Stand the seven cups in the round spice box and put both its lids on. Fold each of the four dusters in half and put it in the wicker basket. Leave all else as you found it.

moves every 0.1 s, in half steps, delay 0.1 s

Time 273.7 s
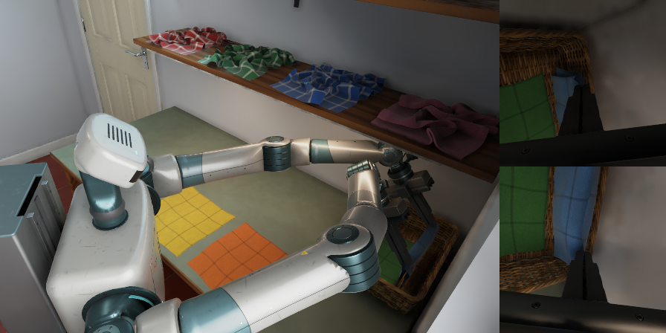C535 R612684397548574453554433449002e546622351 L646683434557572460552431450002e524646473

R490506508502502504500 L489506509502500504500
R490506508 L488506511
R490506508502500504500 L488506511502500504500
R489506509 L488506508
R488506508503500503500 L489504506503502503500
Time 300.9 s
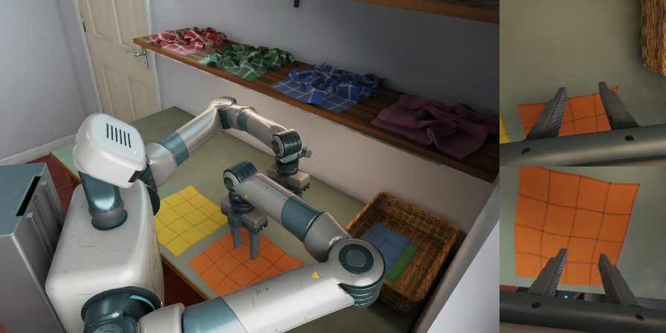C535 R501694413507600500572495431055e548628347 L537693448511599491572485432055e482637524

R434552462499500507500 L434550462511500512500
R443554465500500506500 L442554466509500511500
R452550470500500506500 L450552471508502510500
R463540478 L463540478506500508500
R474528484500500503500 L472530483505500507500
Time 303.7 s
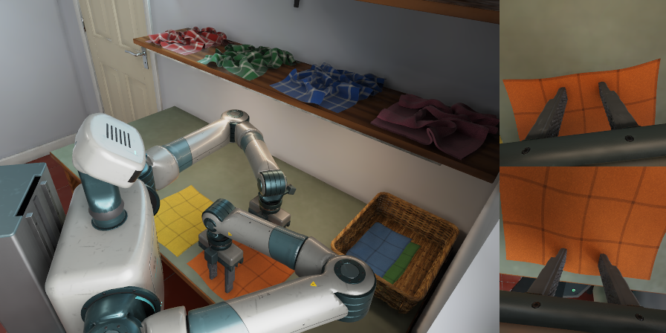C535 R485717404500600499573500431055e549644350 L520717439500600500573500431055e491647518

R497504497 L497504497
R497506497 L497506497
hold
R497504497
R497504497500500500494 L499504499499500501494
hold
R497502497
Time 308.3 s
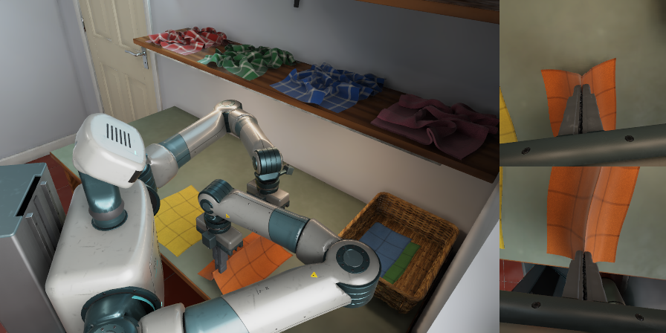C535 R485699404503600502573499431002e548632349 L521699439508599492572489432002e486639522

R512454505504500490500 L510452507476500473500
R518456510505500488500 L516456509476500473500
R522460514506500487500 L520460513475500474500
R526466518505500488500 L526466518476500476500
R529472521505500488500 L531472522479500478500
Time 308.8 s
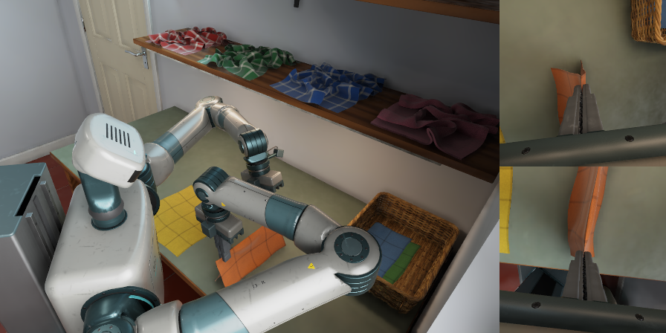C535 R489690407511599505573496431002e546622349 L524690442527593475568463436002e470641532

R535478527504500490500 L537476528482500481500
R540480531504500490500e500486494 L541482532485500484500
R547484534504500493500e498488493 L546484536486500485500
R550486537504500493500e500494494 L550486537486500485500
R553488540504500493500 L552488541488498486500
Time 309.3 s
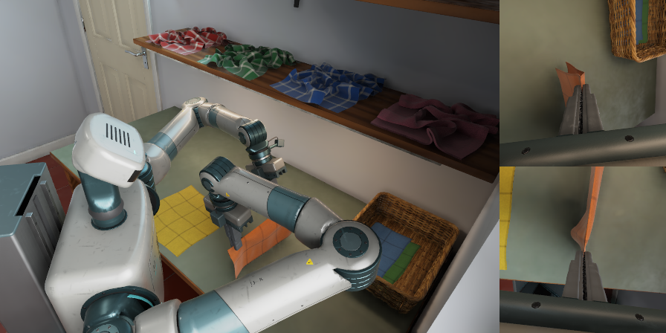C535 R497685413517598508572493431002e545618349 L532686449538585463562447441002e456645537

R552490538502498491500 L552488541491498486500
R549490539 L550490540492498488500
R547492537 L549490539e489504501
R547492537500500497500 L546492539495498493500e496500499
R547494537 L546492539
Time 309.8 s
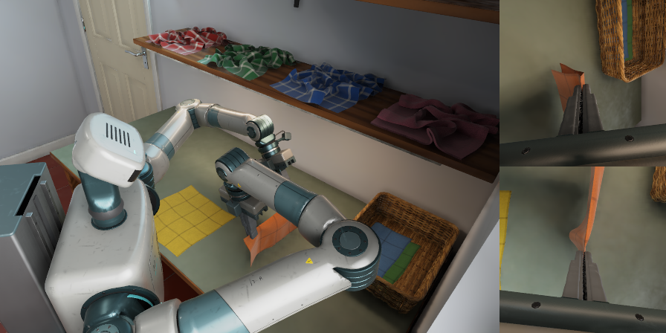C535 R508684422521597509572491432002e545619349 L543684458544579458558439446002e450647539

R547494537500500497500 L546492539497498494500
R544494537501500496500 L547494537498500493500
R544494537 L547494537498500493500
R546494536 L547494537
R549494536500500497500 L549492536498498496500
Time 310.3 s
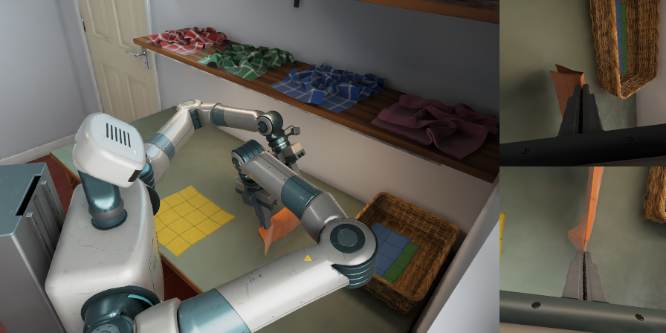C535 R519683431523597509572489431002e545619351 L554683466547577456555436447002e451648539

R549494536 L549494536497498494500
R547496534500500497500 L549494536
R547496534500500497500 L549494536498498496500
R547496534 L550494534
R548496533500500497500 L550494531501498496500
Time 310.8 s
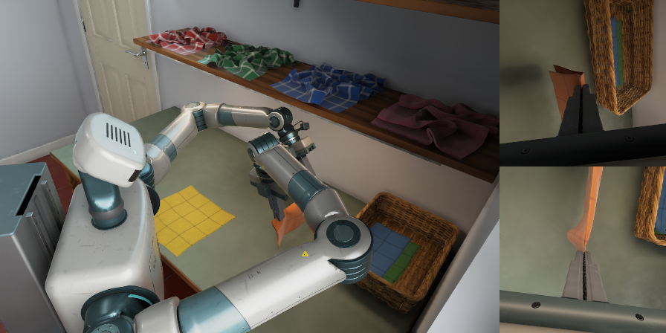C535 R530682439524597508572488431002e544620354 L564682474549575455554433449002e454649538

R550496531498500496500 L551494530
R551496530 L551494530e535498488
R551496530 L553494531500498497500e536496487
R552496528500500497500 L552494528
R548496524 L548496524
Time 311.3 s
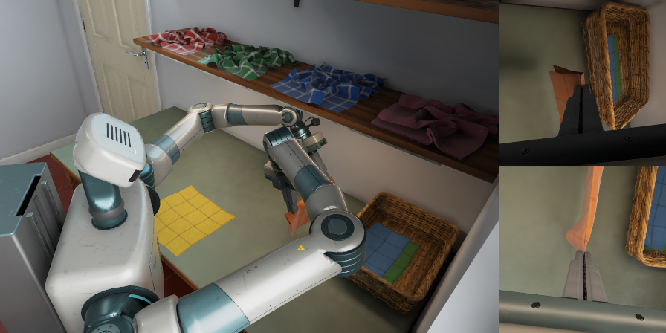C535 R541681446525596507571486432002e543621358 L576681481551574455553432449002e461649536

R541496521 L542498519501498499500
R529496516499500499500 L532496515
R520496510 L523496510
R512498505
hold
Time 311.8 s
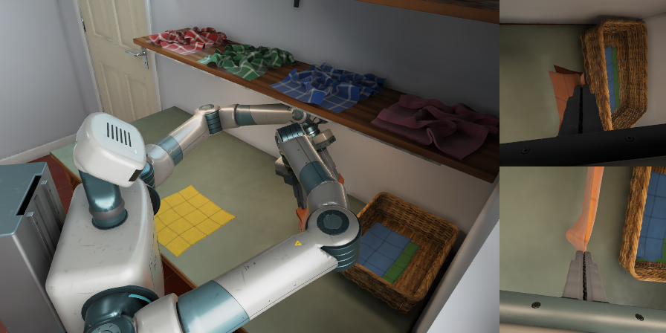C535 R548681450526596506571485432002e541622362 L583681485551574456553432449002e467649533

hold
R497498497
hold
hold
hold
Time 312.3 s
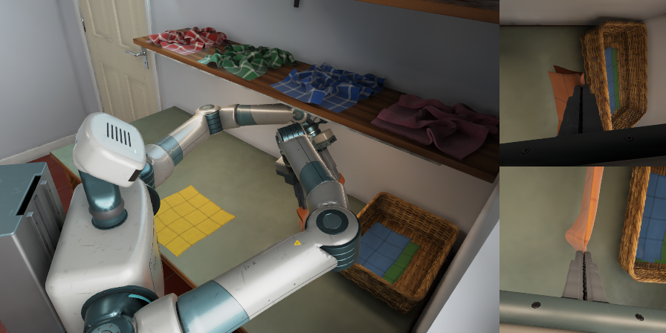C535 R549681450526596506571485432002e541622362 L584681486552574456553432449002e468649533

hold
hold
hold
hold
R508496494500498497500 L508496494
R518496489498498496500 L519496491
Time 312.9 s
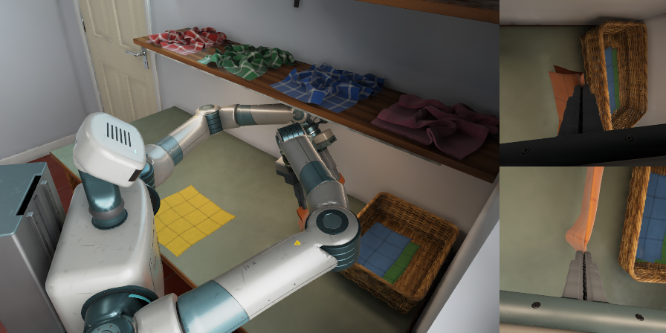C535 R549681450526596506571485432002e541622362 L584681486552574456553432449002e468649533

R533494481495500493500 L533494484
R543494477493500493500 L543494479500498497500
R551492470491500492500 L550492475
R554494468491500492500 L554492470
R555494463491500489500 L553492465500498497500
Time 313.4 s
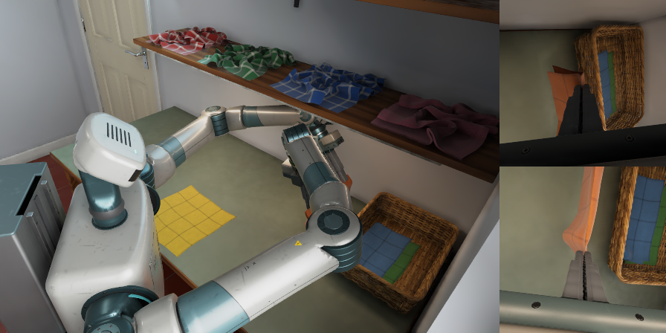C535 R555681448530595503571480433002e542621360 L590681483552573456553432450002e474649530

R552496461491500489500 L552494461503498497500
R549494458489498488500 L550496459503496497500
R549494455488500486500 L550496456e552492466
R549496452488500486500 L549496455
R547498454488500486500 L549494455503498497500
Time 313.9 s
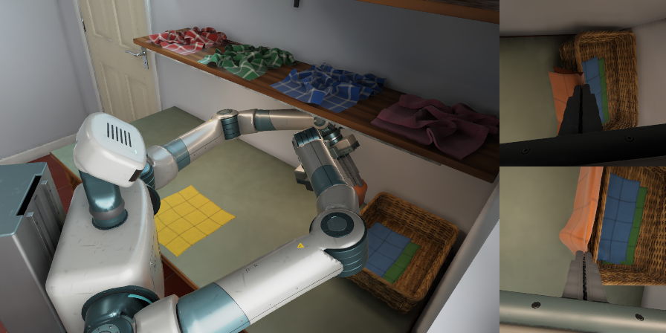C535 R567680440537593497570470435002e543619357 L601680476553573457553432450002e485649523

R547498454489500488500 L546496455
R547498454488500489500 L546496455503496497500
R549496452488502489500 L547496454
R547496451488502489500 L547496454501498496500
R546496452487502491500 L546498452
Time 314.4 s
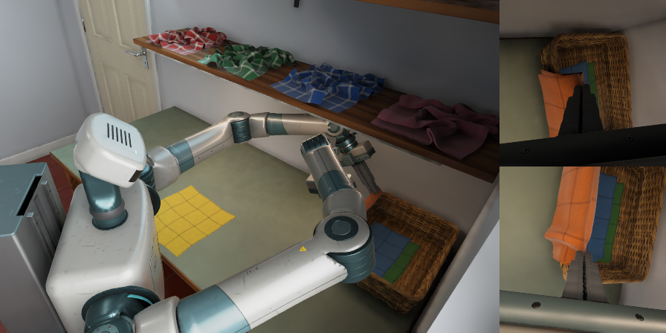C535 R579680430545588488566458438002e544618353 L613680466555573459553432450002e495647515

R546498452485502492500 L546498452500498497500
R544498454487504494500 L546498452500498497500
R546498452487504494500 L546498452e544496448
R544498451487504494500 L546498452500498497500e545496447
R544500451487504494500 L546498452500498497500e545498444
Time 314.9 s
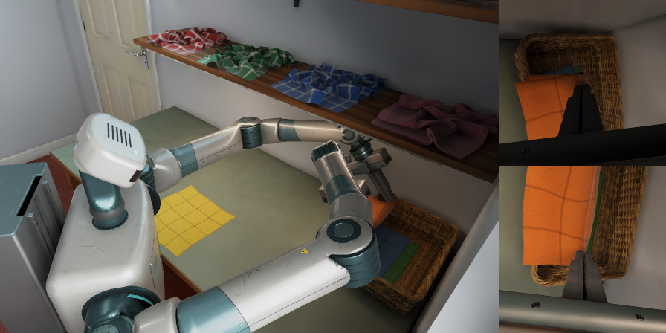C535 R588680421549584479563449441002e545617350 L622680457556572459553431450002e504647506

R546500452486504495500 L544500454e545502441
R546500452486506495500 L546500455501498496500e546500440
R546500452484506497500 L546500455e542496438
R544500454484508497500 L546500452501498496500e543500434
R544500454483508498500 L546500452e539502430
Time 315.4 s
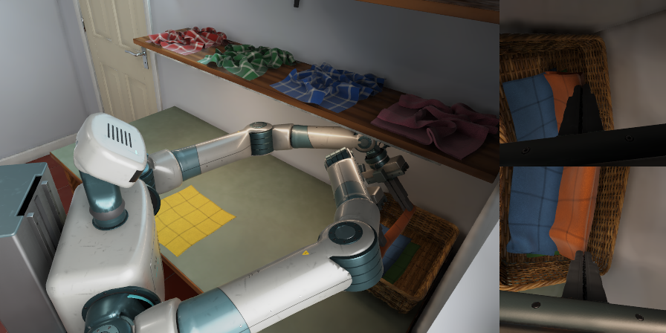C535 R598680411551580469559441445002e545618349 L633680448557571460552430451002e513646494

R544500454483508498500 L546500452498498496500e540502429
R546502452484508497500 L544502454e543502423
R543502452487506496500 L544502454498498496500
R539506457490504496500 L539504457
R535508461493504496500 L534508463
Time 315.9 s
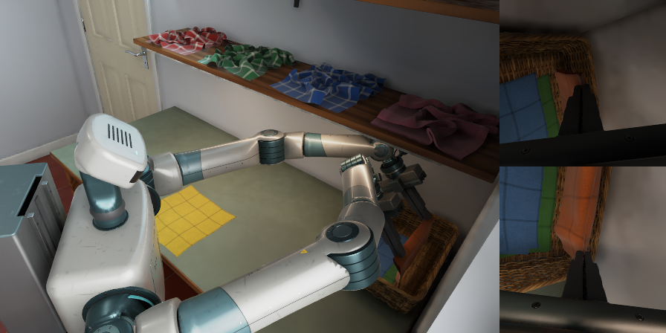C535 R609681401550574456554433449002e545620351 L644681437559570460551429452002e521645480

R527508470 L525508472500498497500
R517506478 L516506479
R508502488499500499500
L500498494
hold
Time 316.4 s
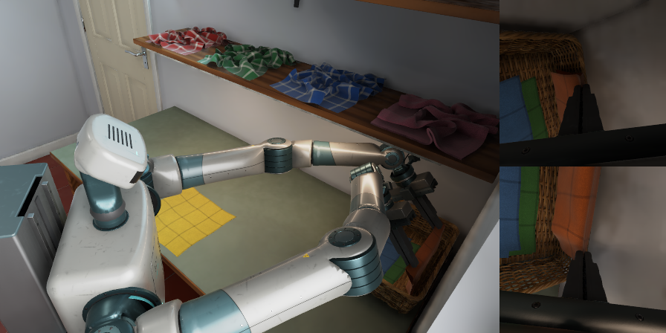C535 R615683395551572453552431450002e546622350 L650683431560569460551428452002e525646470

hold
hold
hold
hold
hold
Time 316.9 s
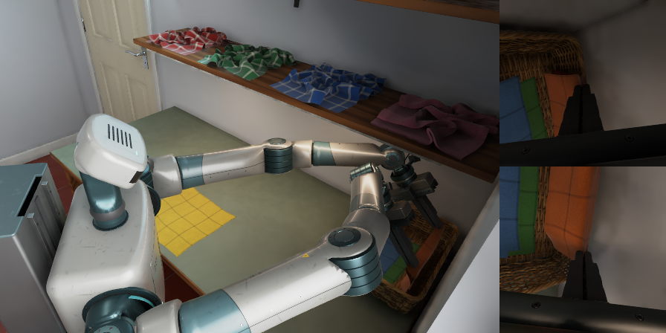C535 R615683395551572452552430451002e546622350 L650683431560569460551428452002e525646470

hold
hold
hold
hold
hold
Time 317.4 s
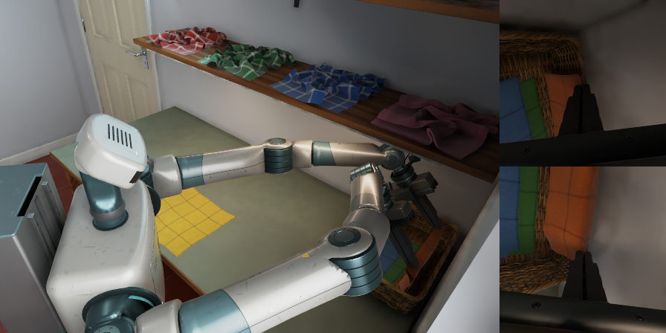C535 R615683395551572452552430451002e546622350 L650683431560569460551428452002e525646470

hold
hold
hold
hold
hold
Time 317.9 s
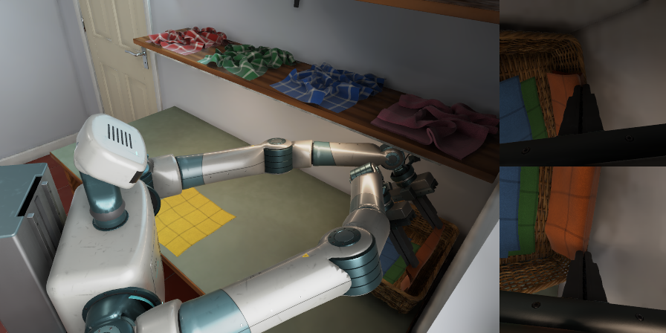C535 R615683395551572452552430451002e546622350 L650683431560569460551428453002e525646470

hold
hold
hold
hold
hold
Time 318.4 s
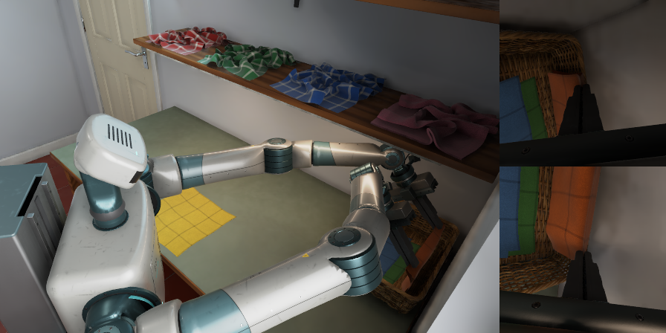C535 R615683395551572452552430451002e546622350 L650683431560569460551428453002e525646470

hold
hold
hold
hold
hold
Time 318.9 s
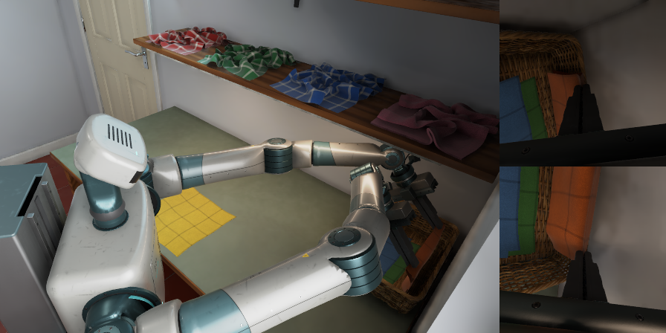C535 R615683395551572452552430451002e546622350 L650683431560569460551428453002e525646470

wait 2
R496500499 L494500500500502500500
R494504500 L493504502
R492510503501500501500 L490508505
R489514506 L488512508501500501500
R486516509502500504500 L485514511
R483516509 L483514509502502504500
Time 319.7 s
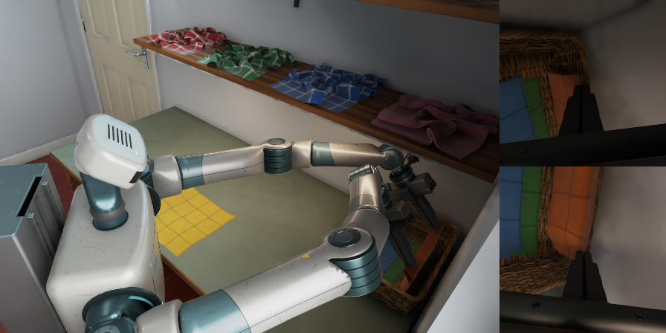C535 R615685396551572453553431450002e546623350 L649685432560569460551428452002e524647471

R483516509503502503500 L482514511
R483514509503502503500 L482514511502502504500
R485514511504500504500 L482514511
R484512512504500504500 L481512512503502503500
R482512514504500504500 L481512512503502506500
